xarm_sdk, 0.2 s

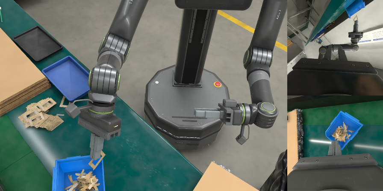R 732 -366 124, 54 -13 -83, -54 -81 -23, 0. L 554 -70 86, 0 -100 0, 75 0 67, 20. Camera 1075 -225 814, -62 -2 -78, -5 100 1
right.set_servo_cartesian([732.0, -366.0, 124.0, -164.8, -30.5, -41.8])
right.set_gripper_position(0)
left.set_servo_cartesian([553.6, -70.1, 85.6, 90.3, 48.2, 0.4])
left.set_gripper_position(156)

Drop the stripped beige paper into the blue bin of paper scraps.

right.set_servo_cartesian([748.7, -388.8, 134.7, -172.4, -31.9, -32.4])
right.set_gripper_position(22)
left.set_servo_cartesian([553.6, -70.1, 85.6, 90.2, 48.1, 0.2])
